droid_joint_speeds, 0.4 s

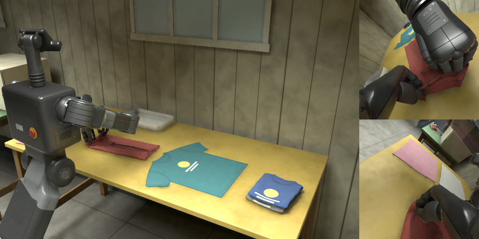R joints 63 -3 -90 76 67 -53 -10, 357 203 29, 0 -7 -100, 2 100 -7, 0, tips 15 41 125, 21 53 126, 3 48 126, -12 47 121, -28 49 110. L joints 45 45 -51 77 96 -67 -67, 481 230 26, 1 -5 -100, -16 99 -5, 0, tips 15 -38 124, 21 -53 126, 3 -48 125, -13 -47 121, -28 -49 109. Torso joints 337. Base. Camera -735 -1254 905, 74 55 -39, 59 -81 -2

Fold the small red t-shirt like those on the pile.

[0.09, 0.13, 0.08, 0.23, 0.05, -0.07, 0.07, 0.99, 0.000, 0.000, 0.000, 0.000, 0.000, 0.000, 0.000, 0.000, 0.000, 0.000, 0.000, 0.000, 0.000, 0.000, 0.000, 0.12, 0.03, -0.01, 0.18, -0.09, -0.08, 0.28, 1.00, 0.000, 0.000, 0.000, 0.000, 0.000, 0.000, 0.000, 0.000, 0.000, 0.000, 0.000, 0.000, 0.000, 0.000, 0.000, 0.000, 0.000, 0.000, 0.000]
